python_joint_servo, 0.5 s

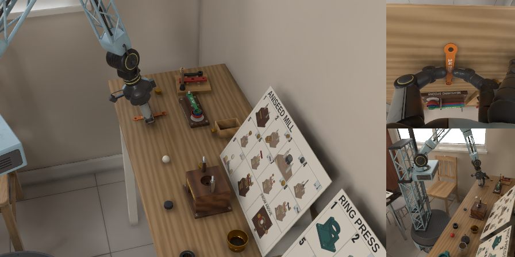R joints -15 44 -8 121 -4 -1 -54, 679 69 9, 30 -4 -95, 37 92 8, 9, tips 0 -19 159, 30 125 157, 0 13 161, -30 125 157. Torso joints 570. Camera -75 -1192 1156, 46 61 -64, 80 -59 1
arm.servo_j([-0.267, 0.761, -0.138, 2.106, -0.061, -0.011, -0.934])
arm.gripper.move(0.009)
arm.move_thumb(0.000, -0.019, 0.159)
arm.move_index(0.030, 0.125, 0.157)
arm.move_middle(0.000, 0.013, 0.161)
arm.move_ring(-0.030, 0.125, 0.157)
torso.move(0.570)

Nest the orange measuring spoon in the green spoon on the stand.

arm.servo_j([-0.310, 0.715, -0.185, 2.089, -0.024, 0.073, -0.887])
arm.gripper.move(0.000)
arm.move_thumb(0.000, -0.010, 0.153)
arm.move_index(0.030, 0.112, 0.167)
arm.move_middle(0.000, -0.002, 0.152)
arm.move_ring(-0.030, 0.112, 0.167)
